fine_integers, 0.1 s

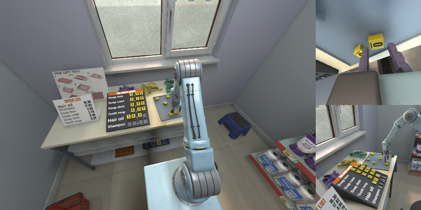R 562 -88 50, 0 -1 -100, -33 -94 0, 41. Camera 18 168 732, 67 -14 -73, -21 -98 0
56153,-8801,5029,30922,-5248,15,4145

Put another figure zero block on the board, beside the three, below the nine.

56151,-8812,4329,31008,-5262,21,4145
